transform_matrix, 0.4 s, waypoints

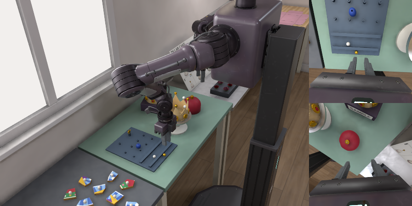R 351 -265 181, 0 0 -100, 70 -71 0, 66. L 282 211 87, -1 0 -100, -4 -100 0, 22. Base. Camera -296 1084 966, 49 -68 -54, -83 -56 -5
right matrix: 0.709 0.705 -0.002 0.351 0.705 -0.709 -0.003 -0.265 -0.003 0.001 -1.000 0.181; gripper: 0.066
left matrix: 0.999 -0.035 -0.007 0.282 -0.035 -0.999 0.002 0.211 -0.008 -0.002 -1.000 0.087; gripper: 0.022
base: 0.000 0.000 0.000

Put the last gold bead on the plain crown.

right matrix: 0.709 0.705 -0.002 0.351 0.705 -0.709 -0.002 -0.264 -0.003 0.000 -1.000 0.181
left matrix: 1.000 -0.008 -0.002 0.278 -0.008 -1.000 0.000 0.229 -0.002 0.000 -1.000 0.044
